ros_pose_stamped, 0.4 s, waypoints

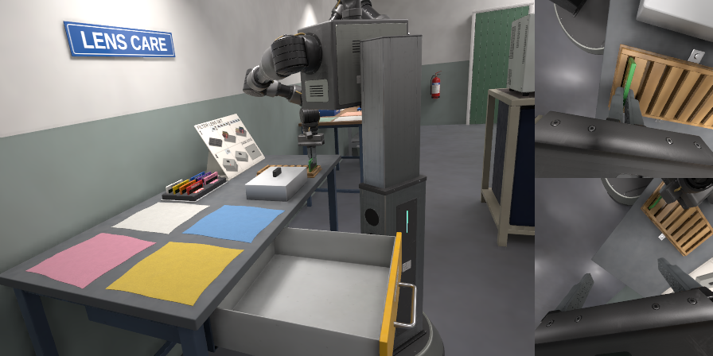R 463 -173 1125, 0 0 -100, 1 100 0, 110. L 342 -17 901, 0 0 -100, 82 58 0, 5. Base. Camera -895 945 1288, 83 -48 -28, -52 -85 -10
right_pose: {position: {x: 0.4628, y: -0.1725, z: 1.1249}, orientation: {x: -0.004, y: -1.000, z: 0.002, w: 0.000}}
right_gripper: {position: 0.1100}
left_pose: {position: {x: 0.3425, y: -0.0169, z: 0.9014}, orientation: {x: -0.460, y: -0.888, z: 0.002, w: 0.001}}
left_gripper: {position: 0.0051}
base: {forward: 0.0000, left: 0.0000, turn_left: 0.000}

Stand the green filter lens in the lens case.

right_pose: {position: {x: 0.4627, y: -0.1724, z: 1.1251}, orientation: {x: -0.004, y: -1.000, z: 0.003, w: 0.000}}
left_pose: {position: {x: 0.3437, y: -0.0151, z: 0.9558}, orientation: {x: -0.460, y: -0.888, z: 0.002, w: 0.001}}
left_gripper: {position: 0.0001}
